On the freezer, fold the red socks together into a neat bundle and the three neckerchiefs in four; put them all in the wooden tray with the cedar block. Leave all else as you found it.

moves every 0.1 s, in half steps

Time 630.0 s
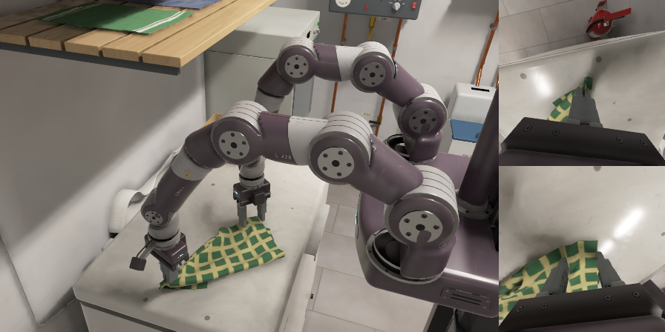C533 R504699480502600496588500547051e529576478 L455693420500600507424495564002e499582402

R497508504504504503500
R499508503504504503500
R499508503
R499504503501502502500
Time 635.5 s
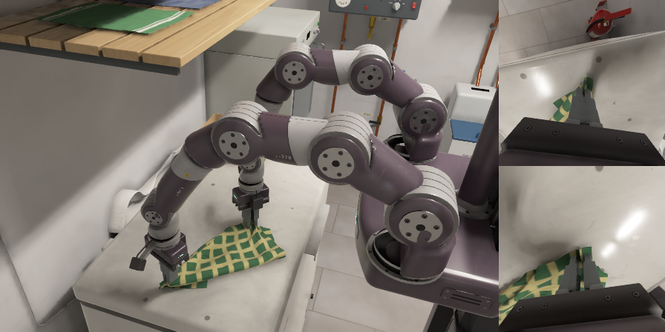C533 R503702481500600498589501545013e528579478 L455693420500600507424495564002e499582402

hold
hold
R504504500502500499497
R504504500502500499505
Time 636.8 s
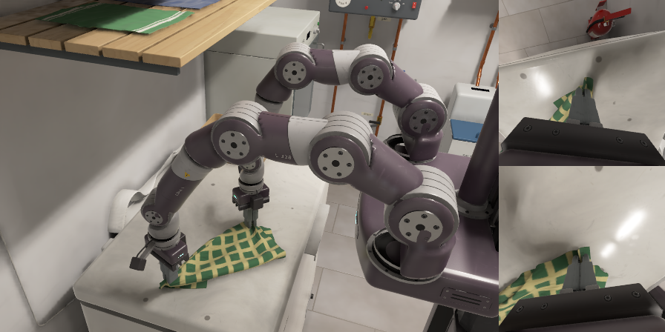C533 R504702481501600498589500546004e528579478 L455693420500600507424495564002e499582402

hold
hold
hold
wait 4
R501490497
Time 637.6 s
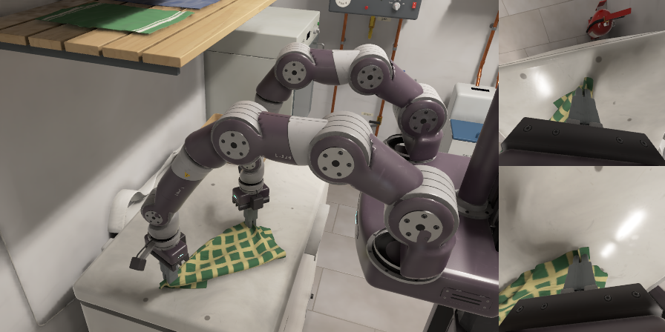C533 R504702481501600498589500545002e528579478 L455693420500600507424495564002e499582402

R503482496
R503478494
R503480494
R501486497
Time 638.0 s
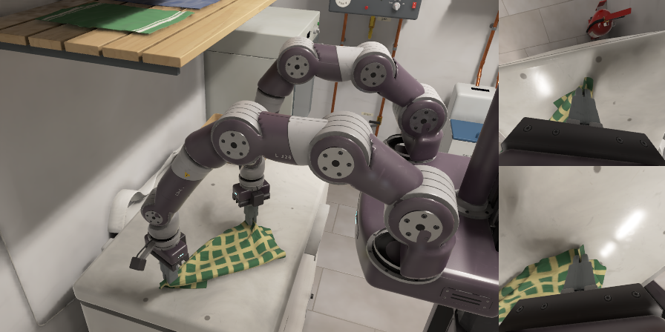C533 R504698479501600498589500546002e529576477 L455693420500600507424495564002e499582402

hold
hold
hold
R508482489500502500500
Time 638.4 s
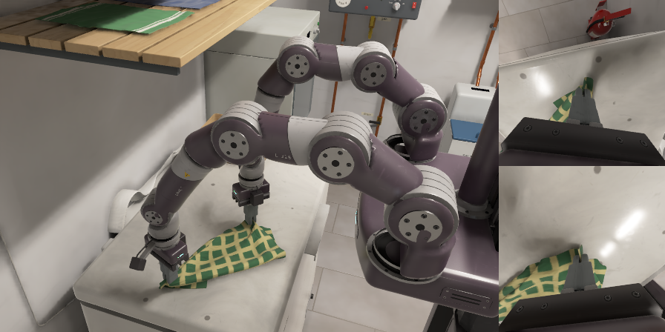C533 R504697479501600498589500545002e529575477 L455693420500600507424495564002e499582402

R511464478497504499500
R513454470
R516454466496502497500
R516452464496504497500
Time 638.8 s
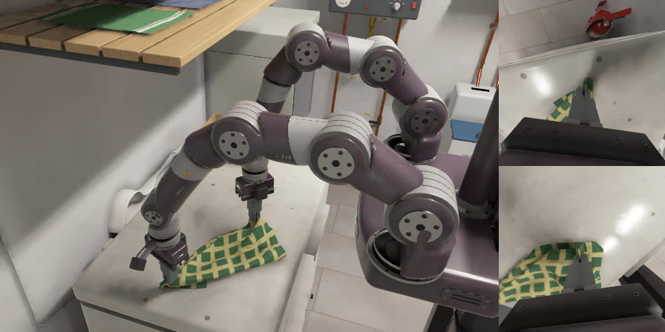C533 R506688472501600496590500543002e532567473 L455693420500600507424495564002e499582402

R517452461496504497500
R517452456496506497500
R518452454496506497500
R519454451496506497500
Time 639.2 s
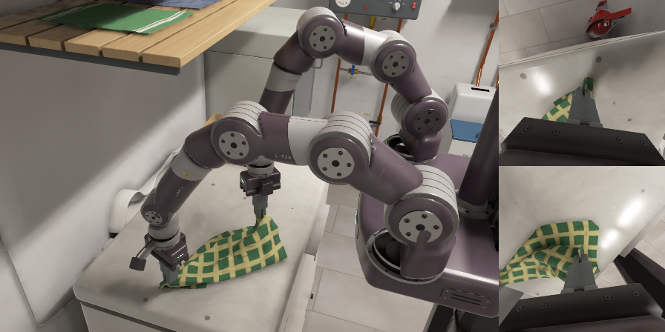C533 R510677463502600494592500539002e538557467 L455693420500600507424495564002e499582402

R519458448495504498500
R521464447495504498500
R519468448496504497500
R518474446496504497500
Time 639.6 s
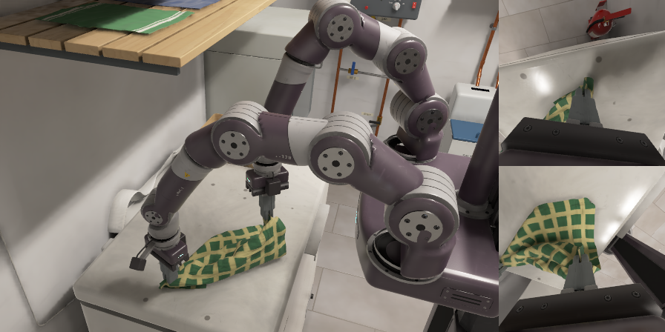C533 R514670451503600492593500536002e543551461 L455693420500600507424495564002e499582402

R521478447496504497500
R519482451495504498500
R518486458
R512490475
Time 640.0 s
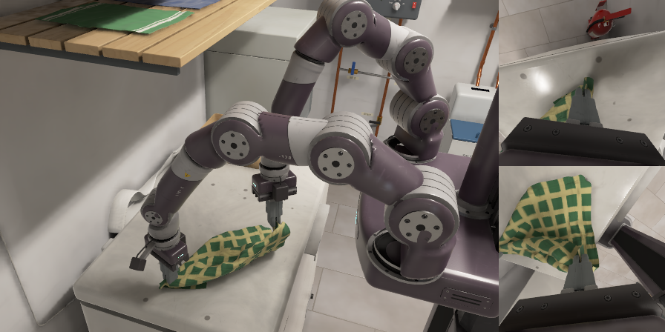C533 R517666441504599489594500534002e547548455 L455693420500600507424495564002e499582402

hold
hold
hold
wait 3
R503500501
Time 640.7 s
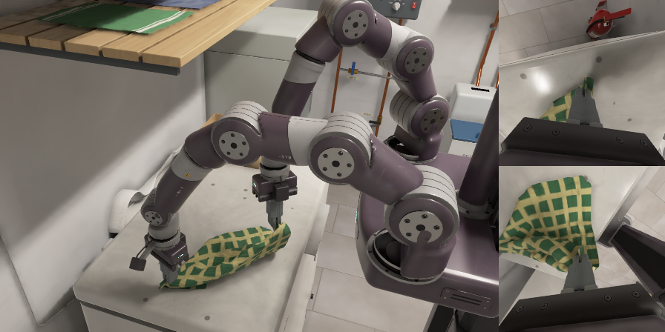C533 R517666440504599489594500534002e547547455 L455693420500600507424495564002e499582402

hold
hold
hold
R499506514
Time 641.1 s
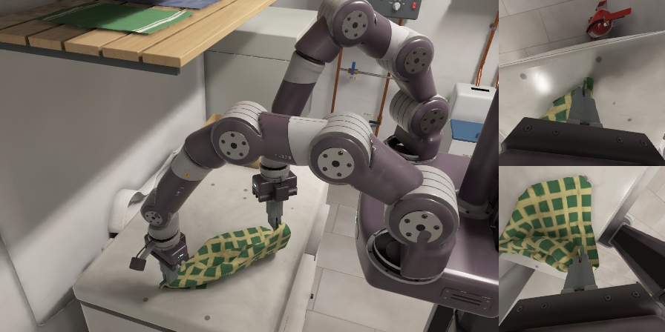C533 R517666441504599489594500534002e547548455 L455693420500600507424495564002e499582402

R496516530
R493522536503500501500
R492524539
R492526539504498503500
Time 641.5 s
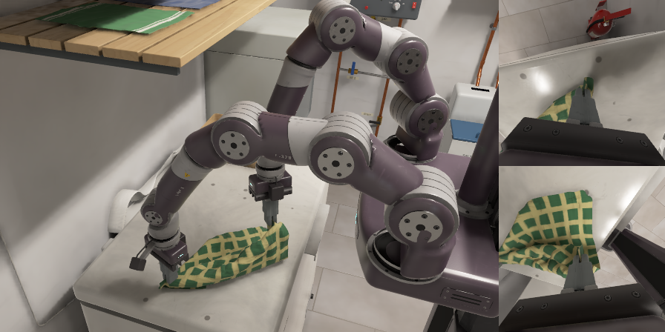C533 R515672449504599490594500535002e543551458 L455693420500600507424495564002e499582402

R492528539504498503500
R491532542505500502500
R491534542
R492538539504500503500
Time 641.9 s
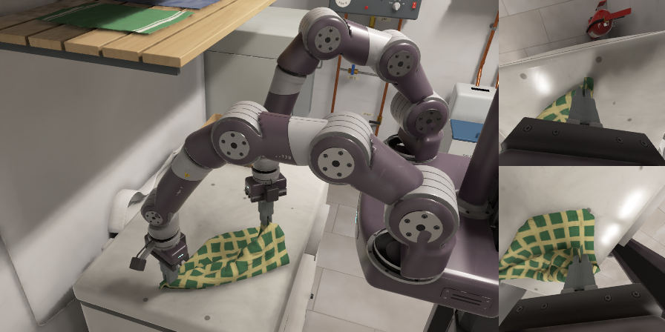C533 R513679458503600493594500535002e539557463 L455693420500600507424495564002e499582402

R492540539504500503500
R494540538504500503500
R492538534504500503500
R492538532504500503500
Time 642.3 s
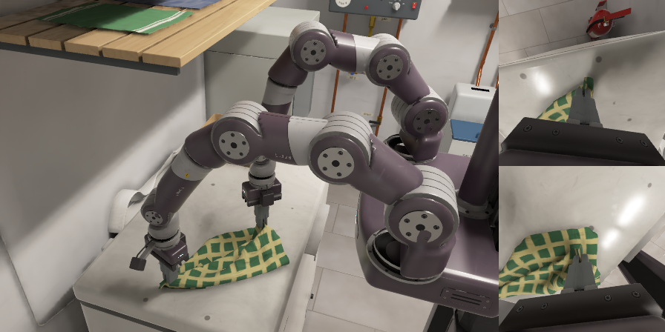C533 R510689466502600495593500536002e534565468 L455693420500600507424495564002e499582402

R494540531
R497540527504500503500
R496538523
R498536517503500501500
